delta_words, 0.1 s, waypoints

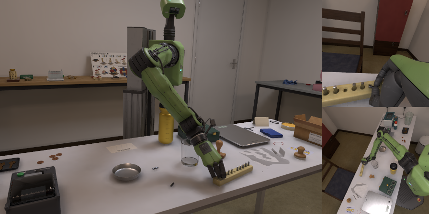R 236 438 781, 44 90 2, 13 -4 -99, 0, tips 18 37 106, 19 53 108, 6 43 68, -10 41 60. Base. Camera 1196, 1 24 97, 100 -4 0

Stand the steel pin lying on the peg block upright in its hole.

R right 1 up 15 near 1 tipnear 5 cw 3 tipleft 1t500502499i500498499m500500499r500500500 B500500500
